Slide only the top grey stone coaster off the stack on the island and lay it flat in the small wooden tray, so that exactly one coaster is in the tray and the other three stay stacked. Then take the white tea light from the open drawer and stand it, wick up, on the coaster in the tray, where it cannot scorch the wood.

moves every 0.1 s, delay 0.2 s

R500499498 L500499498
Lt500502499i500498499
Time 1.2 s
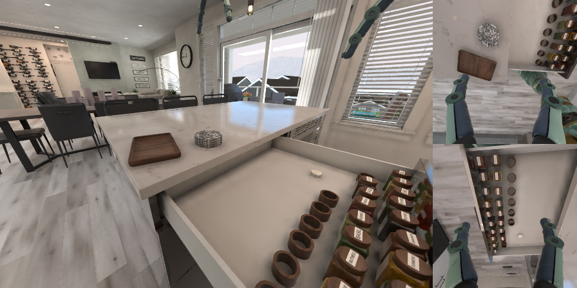C523 R549490290500600500433500574083t500451596i500549597e580456235 L498469344500600500568500426083t500550596i500451597e448446311

Lt500509496i500491496
Lt500517490i500483490
Lt500519485i500480485
Lt500515487i500485487
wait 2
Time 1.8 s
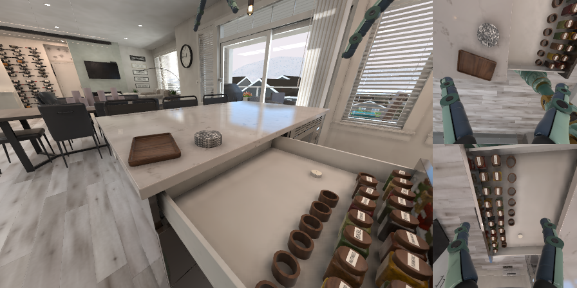C523 R549490290500600500433500574083t500451596i500549597e580456235 L498469344500600500568500426083t500568584i500433586e448446311

hold
hold
L500501499
L502509502501499499500
L504521507503498497500
L506535512505497495500e496523508
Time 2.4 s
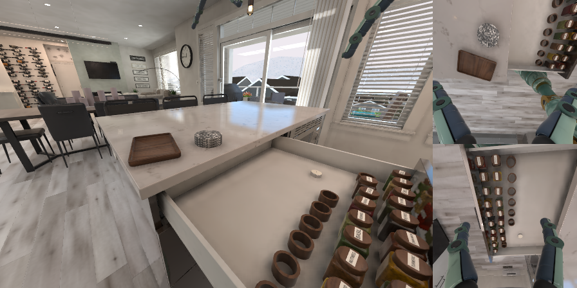C522 R549490290500600500433500574083t500451596i500549597e580456235 L498470345500600500568500426083t500573579i500427580e448446311

L506546516506496493500e493532509
L503552517507494491500e489535506
L498554516509493489500e485536502
L493552514511493489500e479535496
L487546512512492489500e478530492
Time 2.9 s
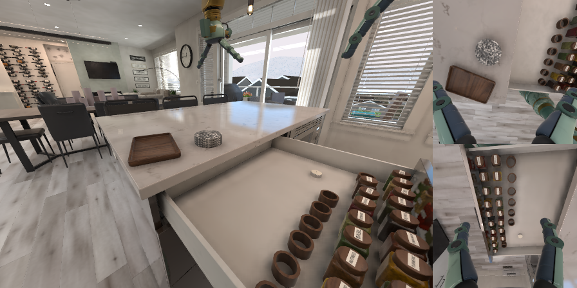C523 R549490290500600500433500574083t500450596i500549597e579456235 L501494354512599511574498432083t500573579i500427580e444460314

L483537509512493490500
L481528506512494492500
L482519504511495494500e482512488
Re498499501 L486511502508497496500e487504490
L491506500505499498500
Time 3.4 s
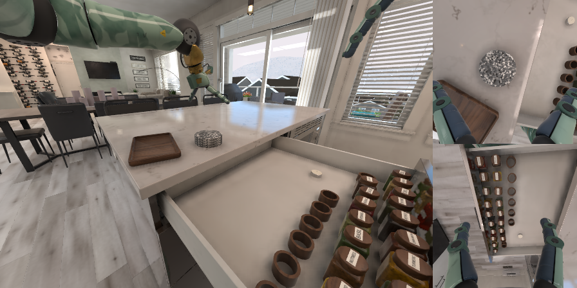C523 R549490290500600500433500574083t500450596i500549597e580456235 L493516360526590535582498442083t500573579i500427580e431476308

L496502499
hold
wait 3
L500498497
L500498496
hold
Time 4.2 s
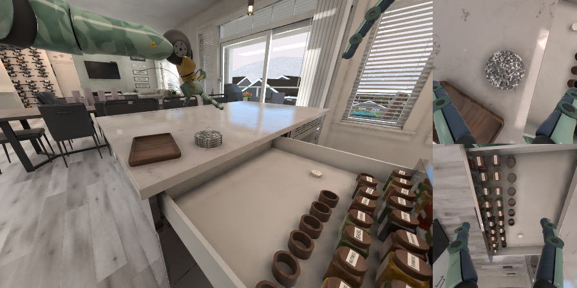C522 R549490290500600500433500574083t500450596i500549597e580456235 L490518361528587541582500443083t500573579i500427580e427477305

hold
L501511501t500499501i500502502
L504523503t500488510i500511509
L505527503i500511509
L504524502i500508505
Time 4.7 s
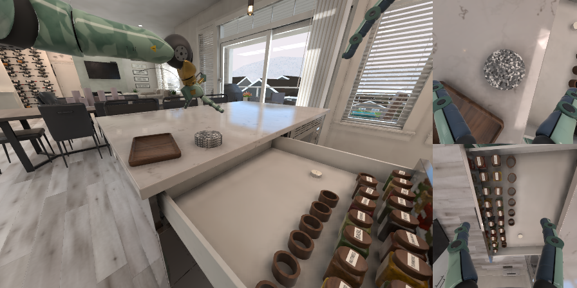C522 R549490290500600500433500574083t500450596i500549597e580456235 L490522361528587541583500444083t500572580i500429582e427477305

L502514500t500501499i500502501
Li500499498
Lt500501500i500487488
Lt500498501i500491492
Lt500486508i500511506
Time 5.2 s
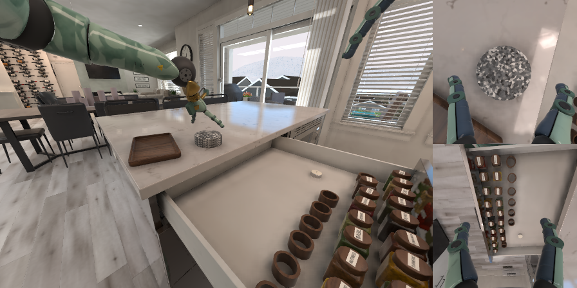C523 R549490290500600500433500574083t500450596i500549597e580456235 L491530363528587541582500443083t500565586i500441592e430477307

Lt500497502i500502501
Li500501500
Li500495495
Li500496496
Li500497496
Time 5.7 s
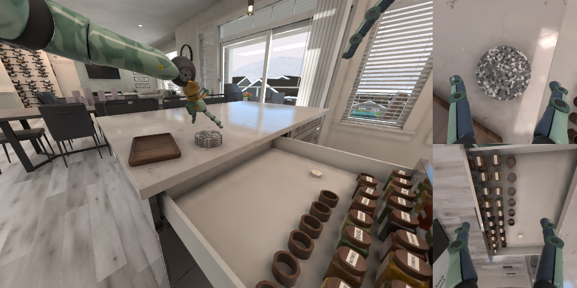C522 R549490290500600500433500574083t500450596i500549597e580456235 L491530363528587541582500443083t500560590i500442593e430477307

L500499499t500499500i500494495
L501503500t500486507i500506503
L502511502t500501500i500499499
L503516503t500504498i500500499
L503517504
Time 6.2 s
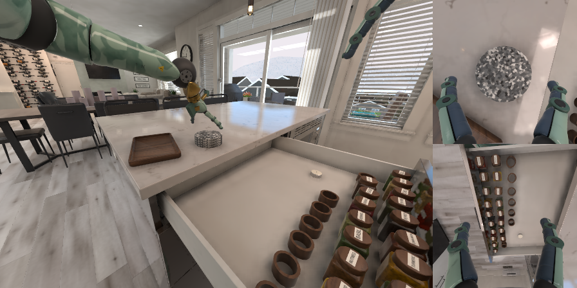C522 R549490290500600500433500574083t500450596i500549597e580456235 L492532363528587541582500443083t500554593i500441592e431477308

L502515503
L502511501
L501506500
hold
hold
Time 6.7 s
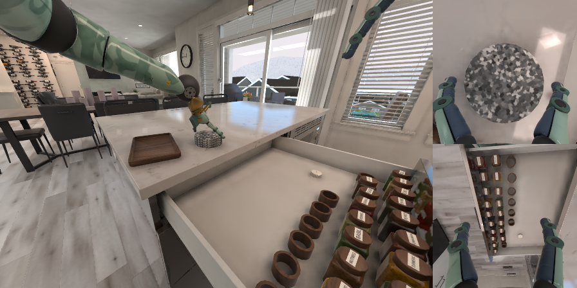C523 R549490290500600500433500574083t500450596i500549597e580456235 L493540365528587541582500443083t500561589i500439590e435477311

Lt500498501i500501501
Lt500487507i500511507
hold
Lt500489505i500512506
Lt500501500i500504501
Lt500496501i500510503
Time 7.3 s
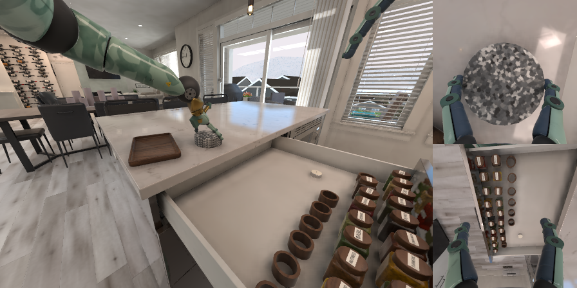C523 R549490290500600500433500574083t500450596i500549597e580456235 L493540365528587541582500443083t500551595i500446594e436477311

Lt500491503i500515505
Li500513504
Lt500484505i500520506
Lt500483504i500522505
Lt500483504
Lt500484504
L497499495
L493497488
L488497481
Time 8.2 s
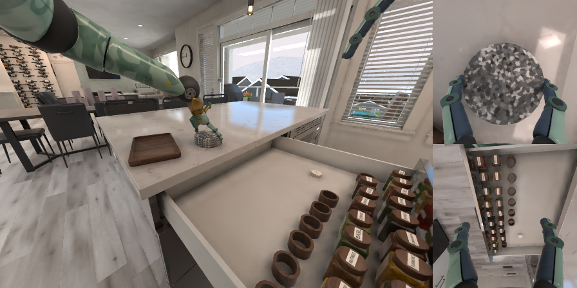C522 R549490290500600500433500574083t500450596i500549597e580456235 L493540365528587541582500443083t500550595i500449595e436477311

L484497477
L477495472501504500500
L468493469501511500500e467505466
L459489477500517501500e467505461
L453484491499521501500e474503464
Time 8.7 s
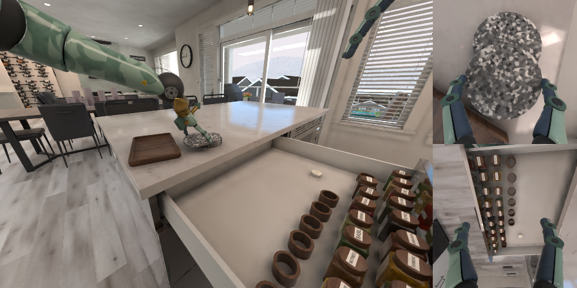C523 R549490290500600500433500574083t500450596i500549597e580456235 L483539354530587540580500440083t500549596i500449595e425478303

L451487501500522500500
L450496506500522500500
L457502506500518500500
L468504503501512499500
L481503501501506500500
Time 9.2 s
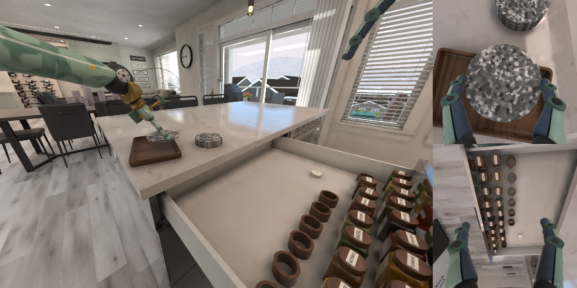C522 R550491290500600500433500574083t500450596i500549597e580456235 L458535351542587525552500414083t500549596i500449595e413480286

L493501499
hold
L500499499
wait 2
L500499498
L500506499
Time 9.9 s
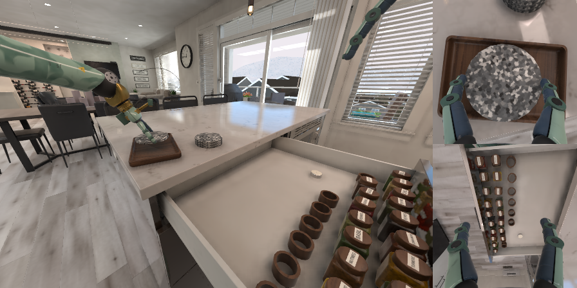C522 R550490290500600500433500574083t500450596i500549597e580456235 L451536352544587523545500410083t500549596i500449595e412482284

L500512499
L500512499e503506505
L500511498
L500508498
L500506498t500489503i500516505
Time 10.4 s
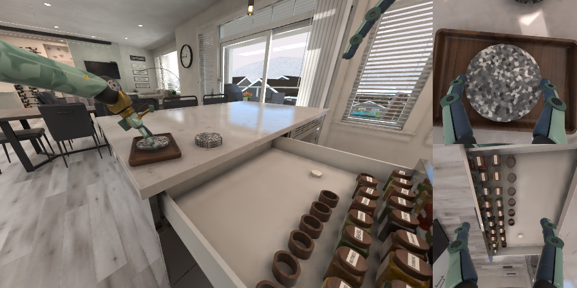C522 R550490290500600500433500574083t500450596i500549597e580456235 L451541352544587523545500410083t500549596i500449595e413483285

L500503498t500496501i500505502
Lt500501500i500499500
Lt500503499i500497499
Lt500505498i500496498
L500499499500500500500t500511493i500491494
Lt500508495i500494496
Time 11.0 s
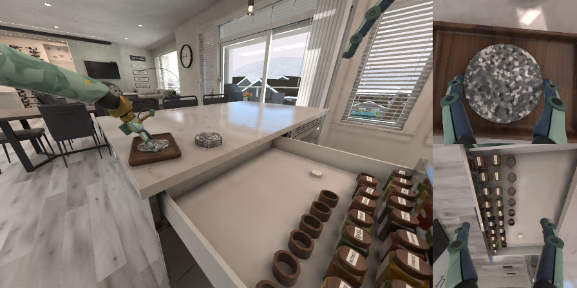C522 R550490290500600500433500574083t500450596i500549597e580456235 L451544352544587523545500410083t500552595i500446594e413483286

hold
hold
Lt500499500i500501500
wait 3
L498487497
L500474496
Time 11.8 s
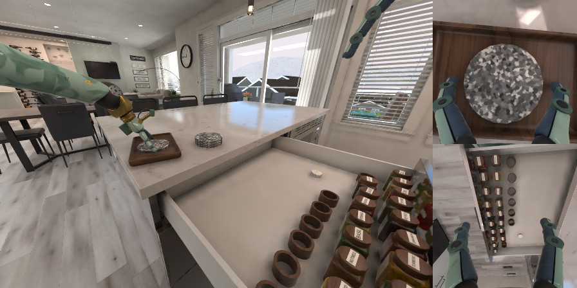C522 R550490290500600500433500574083t500450596i500549597e580456235 L451544352544587522545500410083t500560590i500441590e414483286

L517468496501499499500
L536467498501499497500t500496503i500504503
L551474501501499496500t500490507i500510507e508498515
L560483503502498496500t500490506i500510506
L563488503503497495500t500489504i500512504
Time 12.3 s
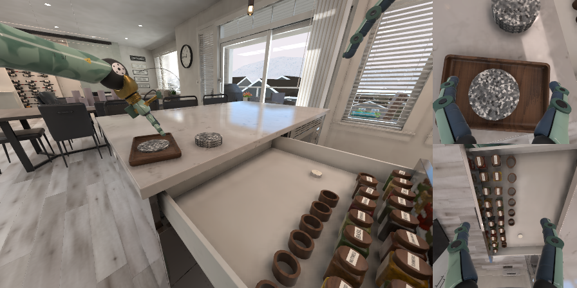C522 R550490290500600500433500574083t500450596i500549597e580456235 L461530352546585524546500411083t500558591i500442591e413480285

L563490502503497495500t500491501i500513502
L563490503503497495500i500513500
L563491503503497494500t500496500i500511500
L563491503503497494500t500492500i500504500
L563490503504496494500i500502500
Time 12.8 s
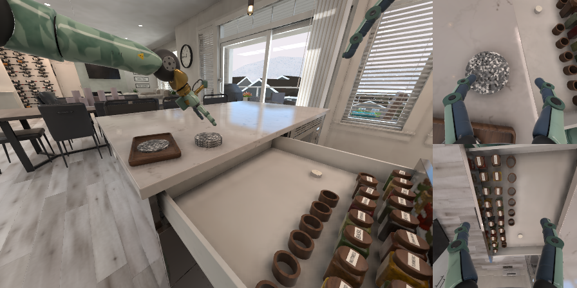C522 R550490290500600500433500574083t500450596i500549597e580456235 L496524355552579531550500413070t500543596i500462597e423478301

L563490502504496494500t500497501i500509500
L563490502503497494500t500503500i500502500e549493526
L563491503503497494500t500499500
L563490503504496494500t500499499i500499500
L563491502504496495500t500495500i500507500
